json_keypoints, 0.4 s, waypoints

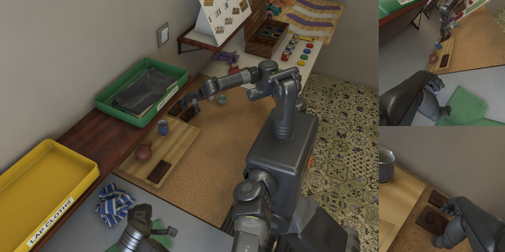R 556 -263 32, 1 0 -100, 99 -12 1, 65, tips 15 7 124, 21 87 126, 4 87 126, -13 87 121, -27 87 110. L 349 393 124, 6 -8 -99, -56 82 -10, 46, tips 15 -16 124, 21 -77 125, 4 -78 125, -13 -78 122, -28 -80 109. Base. Camera 13 690 1047, 35 -60 -72, -87 -49 0
{"right": {"points": [554.1, -262.3, 151.6, 513.7, -257.6, 31.0, 597.9, -268.1, 32.3], "thumb": [15.0, 6.9, 124.3], "index": [21.2, 86.5, 125.9], "middle": [4.4, 86.9, 125.5], "ring": [-12.9, 86.6, 121.2], "little": [-27.3, 87.0, 109.8]}, "left": {"points": [341.6, 402.8, 243.5, 330.4, 420.0, 120.8, 367.4, 365.8, 127.6], "thumb": [15.2, -16.4, 124.3], "index": [21.1, -77.3, 125.3], "middle": [4.1, -77.5, 125.3], "ring": [-12.8, -77.9, 121.6], "little": [-27.6, -80.2, 109.3]}, "base": [0.0, 0.0, 0.000]}

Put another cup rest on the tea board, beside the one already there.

{"right": {"points": [554.2, -261.9, 136.8, 513.9, -257.2, 16.1, 597.9, -267.6, 17.4], "thumb": [14.9, 7.2, 124.3], "index": [21.1, 86.0, 125.9], "middle": [4.4, 86.8, 125.5], "ring": [-12.8, 87.2, 121.2], "little": [-28.1, 90.6, 108.4]}, "left": {"points": [341.7, 402.8, 243.4, 330.5, 420.2, 120.7, 367.6, 365.6, 127.5], "thumb": [15.4, -16.8, 124.3], "index": [21.1, -77.0, 125.3], "middle": [4.1, -77.1, 125.2], "ring": [-12.8, -77.5, 121.6], "little": [-27.5, -80.2, 109.3]}, "base": [-0.1, 0.1, 0.000]}
